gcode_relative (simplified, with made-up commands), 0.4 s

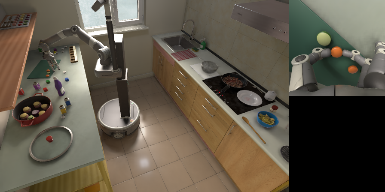R 727 -154 12, 0 0 -100, -62 79 0, 30, tips 0 -28 158, 30 116 164, 0 26 160, -30 116 164. Base. Camera -294 1589 1122, -3 -73 -68, -100 4 0

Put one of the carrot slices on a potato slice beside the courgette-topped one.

G91 G1 X0.1 Y-0.2 Z12.5 A0.0 B0.0 C0.0 S15.5
M100 (index) 0.0 -6.2 4.0
M100 (middle) 0.0 -0.3 -1.0
M100 (ring) 0.0 -4.1 2.5
